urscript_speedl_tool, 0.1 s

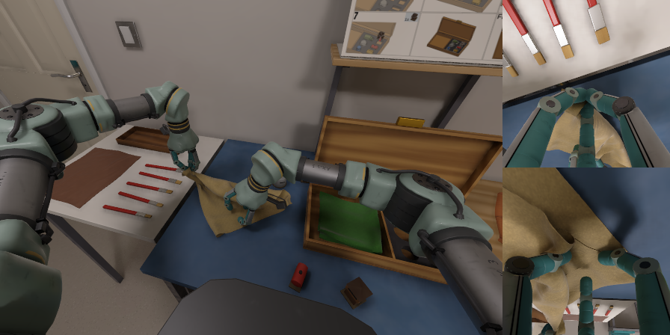R -36 506 390, -35 93 14, -68 -15 -72, 40, tips 0 -30 146, 22 13 145, -25 14 147. L -211 447 530, 0 100 0, 9 0 100, 0, tips 0 6 148, 6 -3 148, -10 -4 147. Base. Head 15 40. Camera 526, 0 65 76, 100 0 0

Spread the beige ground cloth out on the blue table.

speedl(in_tool([-0.015, -0.003, 0.000, 0.00, 0.00, 0.00]), a=5) # right
rq_move(155) # right
set_thumb([0.000, -0.012, 0.003]) # right
set_index([0.017, 0.005, 0.007]) # right
set_middle([0.000, 0.000, 0.000]) # right
speedl(in_tool([0.000, 0.000, 0.000, 0.00, 0.00, 0.00]), a=5) # left
rq_move(224) # left
set_thumb([0.000, 0.000, 0.000]) # left
set_index([0.000, 0.000, 0.000]) # left
set_middle([0.000, 0.000, 0.000]) # left
set_base([0.000, 0.000, 0.00])
set_head([0.00, 0.00])
